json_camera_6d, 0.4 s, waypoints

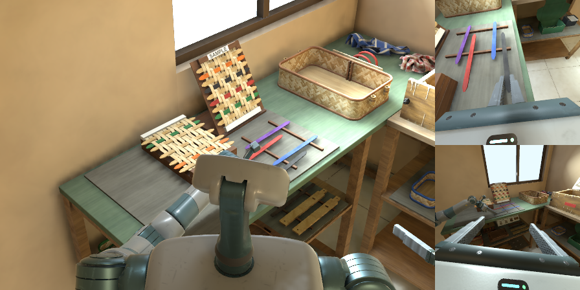R 485 198 1274, -35 -33 88, 93 -3 36, 128. L 163 119 1788, 50 24 83, 73 41 -55, 15. Base. Camera 2030, -1 -80 -60
{"right": {"position": [0.485, 0.198, 1.274], "rotation": [0.093, -0.943, -0.321, 0.932, -0.032, 0.362], "gripper": 0.128}, "left": {"position": [0.163, 0.119, 1.788], "rotation": [0.470, -0.882, -0.035, 0.725, 0.409, -0.554], "gripper": 0.015}, "base": [0.000, 0.000, 0.000]}

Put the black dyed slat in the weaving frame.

{"right": {"position": [0.485, 0.197, 1.274], "rotation": [0.092, -0.942, -0.322, 0.932, -0.033, 0.362], "gripper": 0.128}, "left": {"position": [0.045, 0.079, 1.722], "rotation": [0.481, -0.876, -0.028, 0.721, 0.414, -0.556], "gripper": 0.000}, "base": [0.000, 0.000, 0.000]}
